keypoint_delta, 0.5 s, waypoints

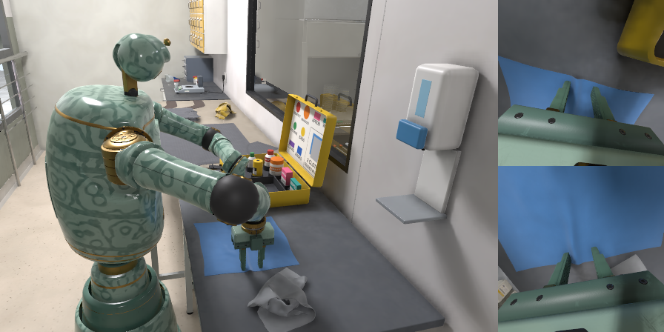R 26 650 847, 0 100 0, 97 0 25, 39. L -31 650 1086, 0 100 0, 97 0 25, 39. Base. Camera 663, 1 38 93, 100 -3 0

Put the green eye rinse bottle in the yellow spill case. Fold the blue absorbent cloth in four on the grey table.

R499502500508501501497500498 L500503500493501498505501501 B500500500
